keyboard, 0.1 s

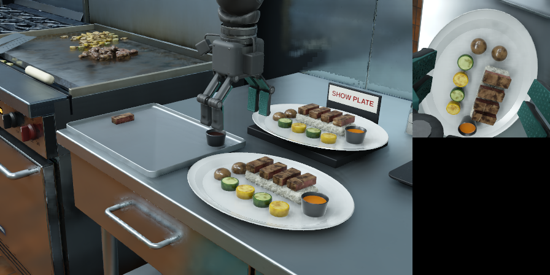R 60 324 920, 1 100 1, 75 -1 66, 107. Camera 458, 1 37 93, 100 -2 0

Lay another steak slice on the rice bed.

> a18 r11 s7 z5
